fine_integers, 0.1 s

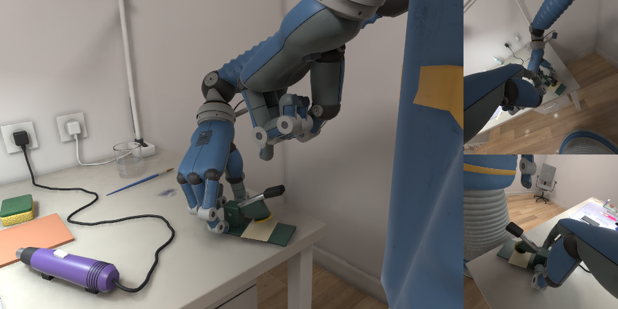R 582 -45 12, -23 -8 -97, -41 91 2, 28, tips 29 38 177, 30 113 180, 11 69 114, -18 65 101. L 363 -26 213, -13 -2 -99, -99 -8 13, 0, tips 56 -124 151, 50 -176 193, 9 -64 103, -18 -60 95. Camera 46 350 399, 75 -57 -33, -62 -78 -5
58173,-4528,1176,6181,-28261,469,2752,2940,3752,17737,2983,11296,18004,1081,6892,11421,-1845,6484,10112,36342,-2587,21285,22333,-20574,-1229,0,5612,-12375,15129,5017,-17578,19321,931,-6408,10301,-1803,-6011,9523

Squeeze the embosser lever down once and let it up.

58415,-4413,1506,6184,-28264,446,2902,2903,3675,17780,2965,11298,18025,1081,7022,11840,-1846,6446,10553,36114,-2323,21592,22330,-20563,-1390,0,5611,-12369,15123,5014,-17498,19323,922,-6354,10353,-1800,-6014,9511
